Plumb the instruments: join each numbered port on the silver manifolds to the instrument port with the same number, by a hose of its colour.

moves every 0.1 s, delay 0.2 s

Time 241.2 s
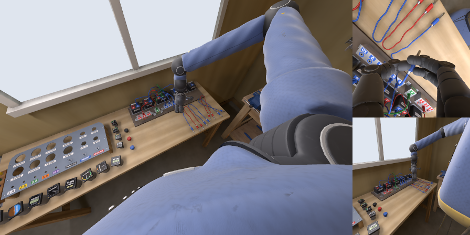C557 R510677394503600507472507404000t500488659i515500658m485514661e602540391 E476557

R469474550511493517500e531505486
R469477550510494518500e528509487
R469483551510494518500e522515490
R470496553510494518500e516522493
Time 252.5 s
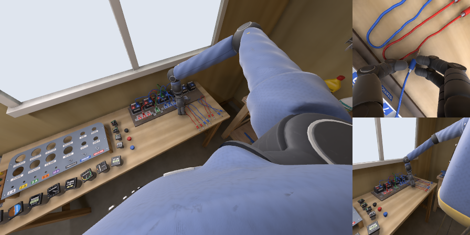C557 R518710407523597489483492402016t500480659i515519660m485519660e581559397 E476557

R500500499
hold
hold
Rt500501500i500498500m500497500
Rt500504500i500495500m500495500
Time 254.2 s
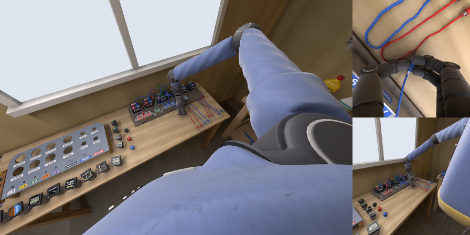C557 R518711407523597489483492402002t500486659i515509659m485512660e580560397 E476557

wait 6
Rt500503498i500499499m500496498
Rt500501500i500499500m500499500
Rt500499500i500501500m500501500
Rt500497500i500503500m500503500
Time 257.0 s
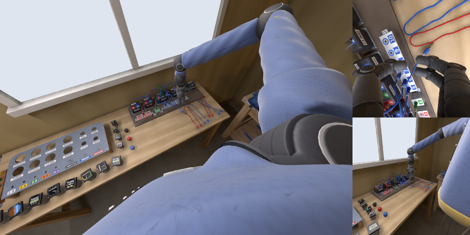C557 R511686420503599515509515402016t500480659i515519660m485519660e598543393 E476557

R474508503
R488502497
hold
hold
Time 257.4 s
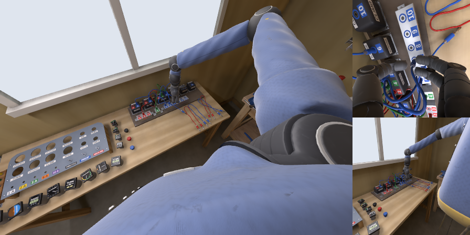C557 R497689428497598520514521403016t500480659i515519660m485519660e590546395 E476557

hold
R498500499
hold
R497500499
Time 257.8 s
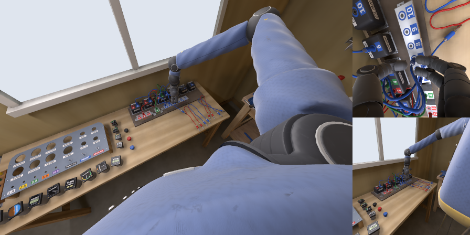C557 R496689428497598521514521403016t500480659i515519660m485519660e589547395 E476557

hold
R499499499
hold
hold
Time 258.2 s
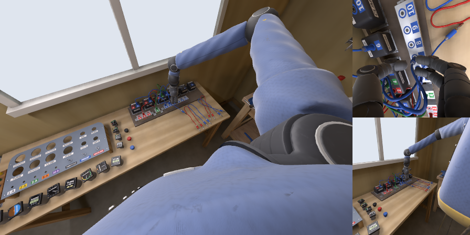C557 R496690428497598521514521403016t500480659i515519660m485519660e589547395 E476557

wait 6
R501497498
hold
R501497498
hold
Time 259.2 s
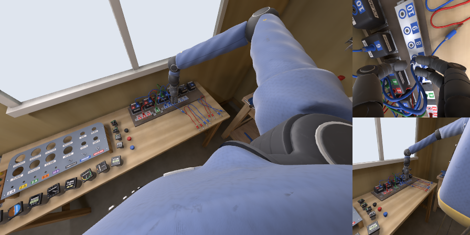C557 R496689428497598521514521403016t500480659i515519660m485519660e589547395 E476557

hold
Rt500501500i500499500
R499499500t500505500i500495500m500495501
R498500502
R498500503t500505500i500495500m500495500
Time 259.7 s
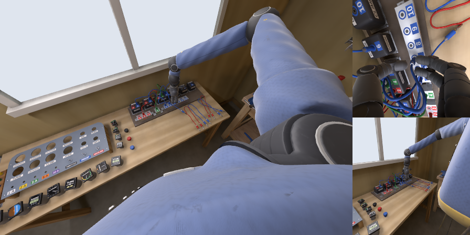C557 R496689428497598521514521403016t500480659i515519660m485519660e589547395 E476557

R497499503t500504500i500495500m500494500
R498499502499500499500t500504500i500495500m500494500
R498499501t500504500i500495500m500494500
R498500500t500504500i500496500
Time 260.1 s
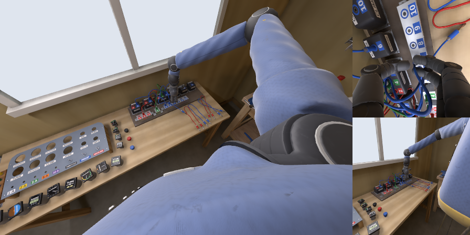C557 R495690430497598521514521403002t500487659i515512660m485511661e589547395 E476557

R499502499t500502498i500497498m500497498
R500504499t500508494i500492495m500492495
R500505499t500515489i500487492m500487492
R499505499t500518488i500485491m500485491
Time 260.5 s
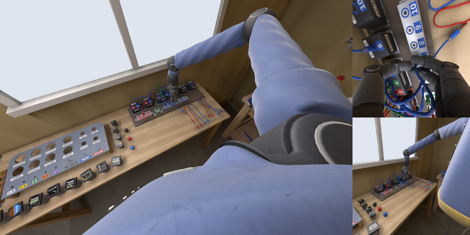C557 R495691430497598520514520403000t500491658i515507659m485506660e587548396 E476557

R499505498m500486492
R500505498i500489494
R500506498
R500508498
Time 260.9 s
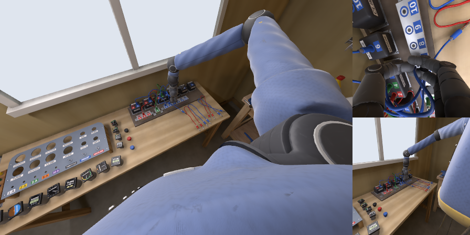C557 R495693430498598520514520403000t500495655i515501656m485503657e587549396 E476557

R500509498
R500511498
R500513498
R501514498
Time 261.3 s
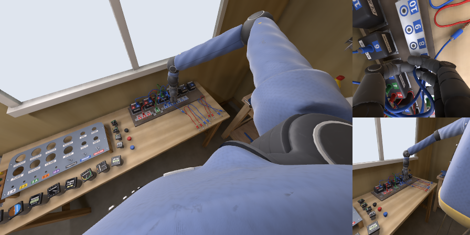C557 R495694431498598520514520403000t500495655i515501656m485502657e586550397 E476557

R501512498
R501508498
hold
hold
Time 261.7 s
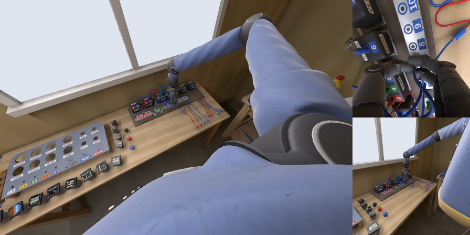C557 R495696431497598520514520403000t500495655i515501656m485502657e586552396 E476557

R501508497
R501509498
R501511498500500499500
R501512498
R501513498
R501515498500500499500
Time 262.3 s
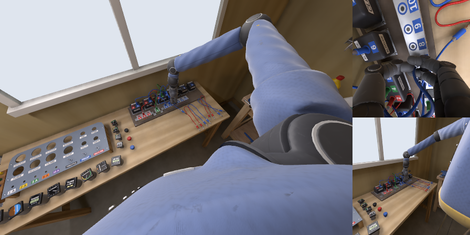C557 R495696432498598519514520403000t500495655i515501655m485502657e585552397 E476557

R502516498500500498500t500515491
R499499500500500500500
hold
hold
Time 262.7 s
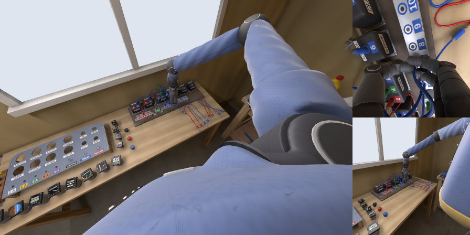C557 R495697432499598519515519403000t500495654i515500655m485501656e584552398 E476557

Rt500515490
hold
Ri500489494m500487492
hold
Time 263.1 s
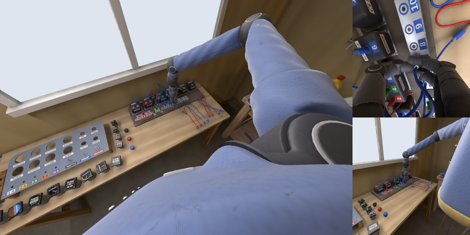C557 R495696431498598518515518403000t500495655i515501656m485502657e585552396 E476557

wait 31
R500499497t500512492i500492495m500489494
R500497497t500501497i500503499m500501498
R500497496t500488503i500515503m500513502
R501497494t500484503i500516503m500516502
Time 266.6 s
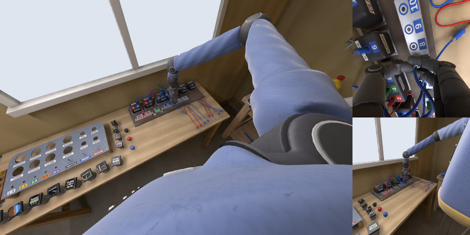C557 R495696431498598519515519403000t500495655i515501657m485502658e585552396 E476557

R501498493i500515503m500517503
R501498494500500501500i500511502m500513501
R502498495496500503500i500505501m500505501
R504499497492500506500i500501500m500499500
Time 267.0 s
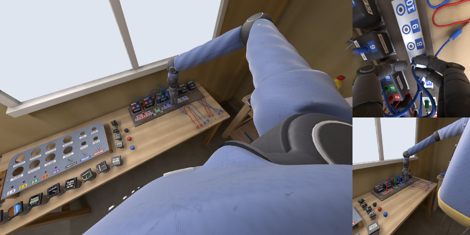C557 R495695429498598519515519403016t500480658i515518660m485519660e586551396 E476557

R505500497490500508500
R506500498491500508500
R503501498494500506500
R501503498
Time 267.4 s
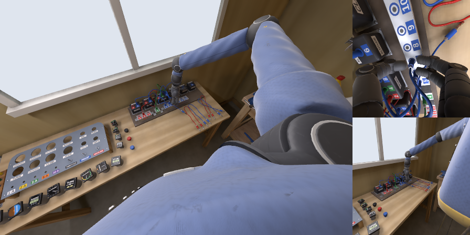C557 R497696428490599508513509401019t500479658i515520660m485521660e593553394 E476557

R498504498
R498504499
hold
R500501499
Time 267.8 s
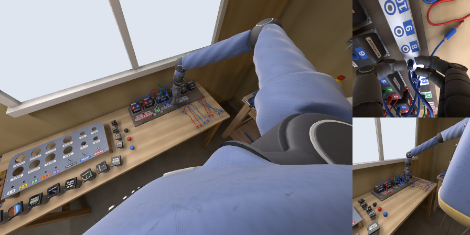C557 R497698427486599504513506401019t500479658i515520660m485520660e596555393 E476557

hold
hold
hold
hold
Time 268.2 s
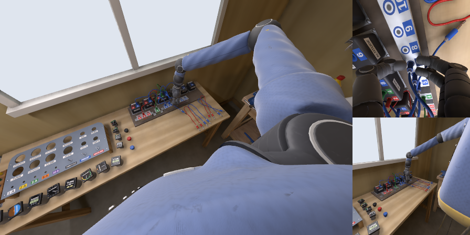C557 R497699427486599504513506401019t500479658i515520660m485520660e596555393 E476557

Rt500505500i500495500m500495500
hold
Rt500504500i500495500m500495500
Rt500498500i500495500m500495500
Ri500495500m500495500
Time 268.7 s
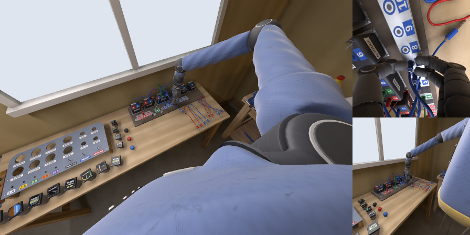C557 R497699427486599504513506401012t500482658i515517660m485517660e596555393 E476557

Rt500498500i500495500m500495500
Ri500495500m500501500
Rt500501500i500498500m500499500
Rt500504498i500499499m500497498
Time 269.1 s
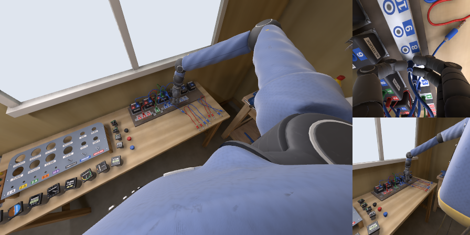C557 R497699427486599504513506401009t500481658i515512660m485513660e596555393 E476557

Rt500507497i500498498m500494497
hold
R500498499t500504499
Rt500505498i500498499m500493497
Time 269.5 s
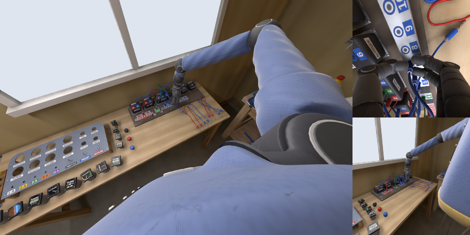C557 R497699427486599504513506401006t500482658i515509659m485512660e596555393 E476557

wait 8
R500497499e497499501
Re497499501
Rt500506497i500498500m500491496
R500497498t500507496i500497499m500490495
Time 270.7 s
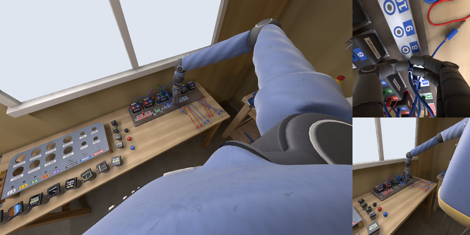C557 R497699427486599504513506401003t500484658i515506658m485513661e596555393 E476557

Rt500508496m500489495
Ri500498499m500489494
Rt500510494i500498498m500488493
Ri500497498m500487492
Rt500511493m500486492
Rt500512493i500497499m500485492
Ri500498500
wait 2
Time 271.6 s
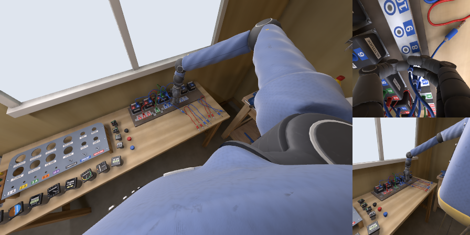C557 R497699427486599504513506401000t500484659i515500655m485513662e596555393 E476557

R500497498
hold
R499496498
hold
Rt500513493i500498500m500483491
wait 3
R500499498
R500500498
R500502498
R499503498
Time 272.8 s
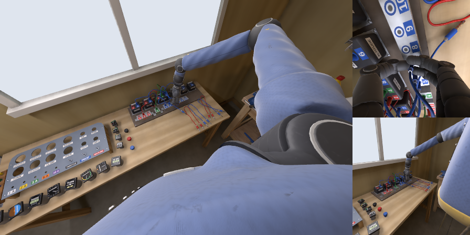C557 R497698427486599504513506401000t500485660i515499656m485513663e596555393 E476557

hold
R500503498
hold
hold
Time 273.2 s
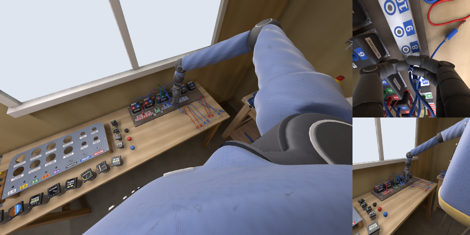C557 R497699428486599504513506401000t500485660i515499656m485513662e596555393 E476557

R500501498t500506496i500499499m500491495
R500499498t500500501i500499500m500499500
R500498498t500498500i500502500m500501500
Rt500497500i500503500m500503500
Rt500496499i500505500m500504500
R500496498t500493500i500513502m500507499
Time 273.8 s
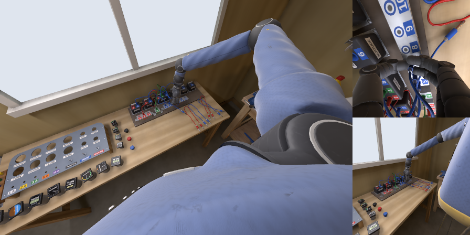C557 R498699428486599504513506401000t500484660i515499656m485513663e596555393 E476557

R507490497500500499500t500495500i500515503m500505499
R516484495500500497500t500500499i500513503m500502498
R527481488499503492500
R534482481497506486500m500499499
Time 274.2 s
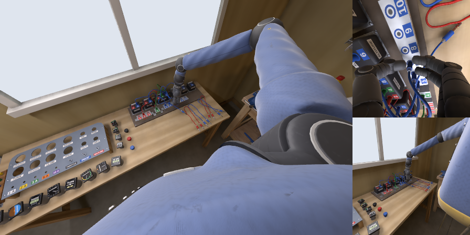C557 R500696427487599504513506401017t500477660i515513658m485520662e597554392 E476557

R528489475496511482500e475487509
R518498471496514479500t500501500i500501501
R511502471496516478500
R510506471495516479500
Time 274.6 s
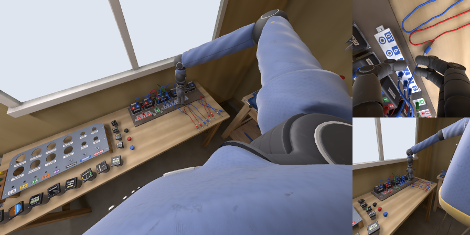C557 R512691419506600501502501400016t500479658i515518659m485519660e596548393 E476557

R509519476495514482500
R507533482496511487500
R504534489498506492500
R501524495
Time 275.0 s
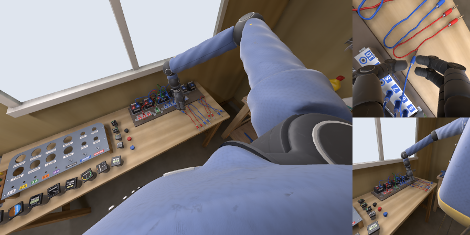C557 R518697409531595491481497402016t500480658i515518660m485519660e579551398 E476557

R500511498
R500503498500500500500
hold
hold
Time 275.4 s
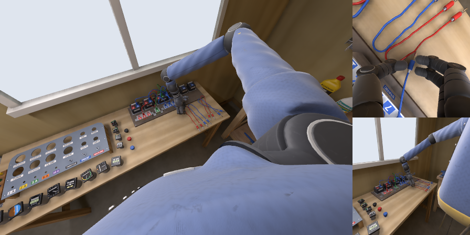C557 R519706407535593489477497403016t500480658i515518660m485519660e571560398 E476557

R499500500499502503500e504500500
R499501501498504506500
R499501501497505507500
R499501500497505506500
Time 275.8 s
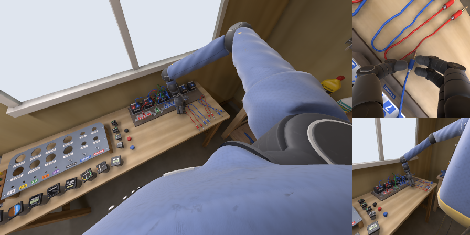C557 R518706407532594487476495403016t500480658i515518660m485519660e572559398 E476557

R499501499498504504500
hold
hold
hold
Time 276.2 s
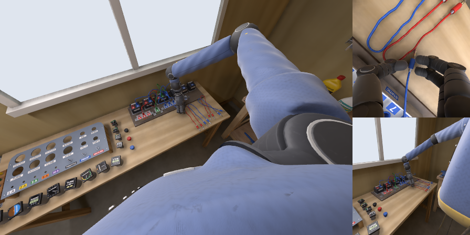C557 R518707407525595482470490405016t500480658i515518660m485519660e578560397 E476557

hold
R501499498
R501500498
R500502498
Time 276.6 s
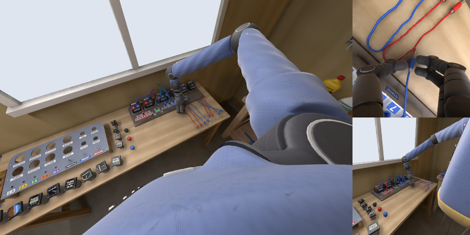C557 R518707407525595482470490405016t500480658i515518660m485519660e579560397 E476557

R500503499
R500504499
R499503499
R499503499
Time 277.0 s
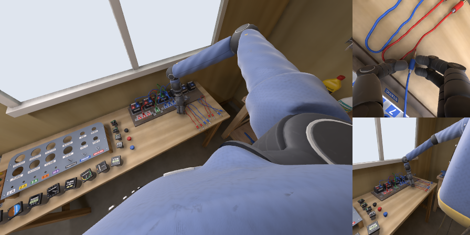C557 R518708407524595482470490405016t500480658i515518660m485519660e579561397 E476557

R500503499
hold
hold
hold
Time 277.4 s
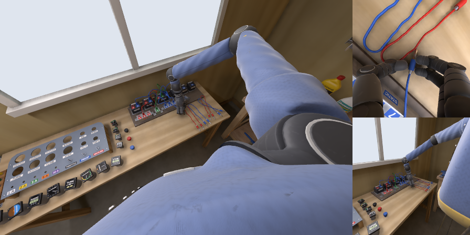C557 R518710407525595482470490405016t500480658i515518660m485519660e578562397 E476557

Rt500505500i500495500m500495500
hold
Rt500504500i500495500m500495500
Rt500503500i500495500m500494500
Rt500500499i500498499m500498499
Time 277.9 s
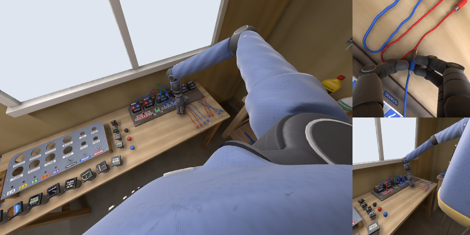C557 R518710407525595482470490405009t500484658i515515660m485516661e578562397 E476557

Rt500504497i500497498m500497497
Rt500507495i500495497m500495496
Rt500508495i500495497m500494496
R499499498t500508496i500494498m500493497
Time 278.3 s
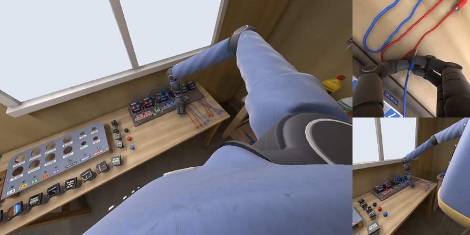C557 R518710407525595482470490405006t500484658i515512660m485514660e578562397 E476557

Ri500494498
hold
R500499499m500492496
hold
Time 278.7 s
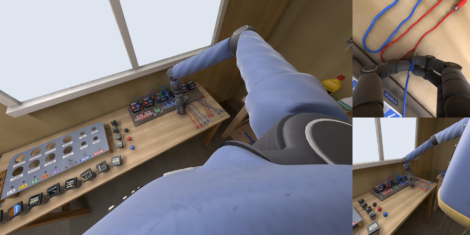C557 R518710407525595482470490405004t500486657i515511659m485513660e578562397 E476557

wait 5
Rt500504498i500497499m500496498
Rt500500499i500499500m500499500
Rt500498500i500502500m500501500
Rt500497500i500503500m500503500
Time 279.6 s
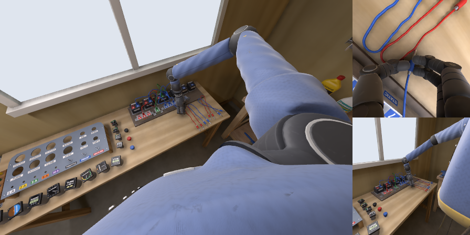C557 R518710407525595482470490405004t500486657i515511659m485513660e578562397 E476557

Rt500497500i500505500m500504500
Rt500497500m500504500
Ri500504500
hold
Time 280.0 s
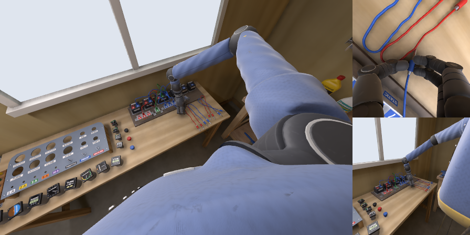C557 R518710407525595482470490405010t500483658i515514659m485516660e578562397 E476557

Rt500499501i500502501
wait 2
R500497500502499503500
R500495500504499506500
R500494500505500508500
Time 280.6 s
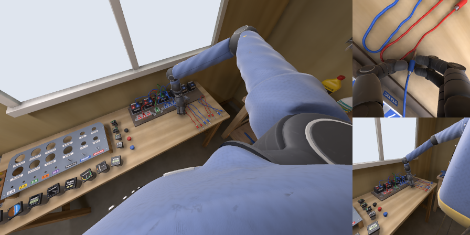C557 R518710407525595482470490405016t500480658i515518660m485519661e578562397 E476557

R500494500504500507500
R499496499502500505500
hold
R499499499
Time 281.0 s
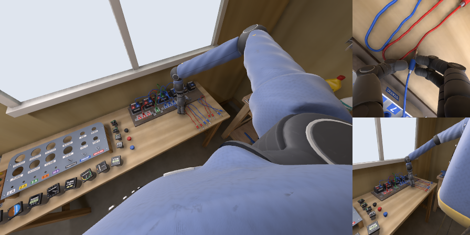C557 R518709408516598488472492404016t500480659i515518660m485519661e588560395 E476557

hold
hold
hold
R501498498
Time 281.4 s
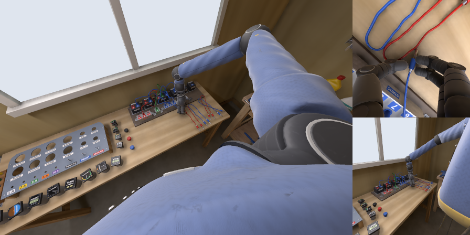C557 R517709408514598488472492404016t500480659i515518660m485519661e590560394 E476557

hold
hold
hold
hold
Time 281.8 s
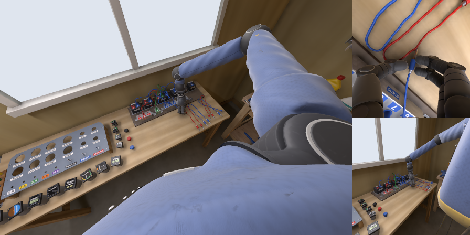C557 R518709408514598488472492404016t500480659i515518660m485519661e590560394 E476557

R500499499500500499500
R500501499
R499502499
hold
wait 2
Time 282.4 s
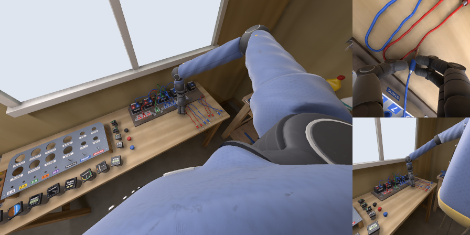C557 R518710408515598488472492404016t500480659i515518660m485519661e589561394 E476557

hold
hold
R499499499
hold
hold
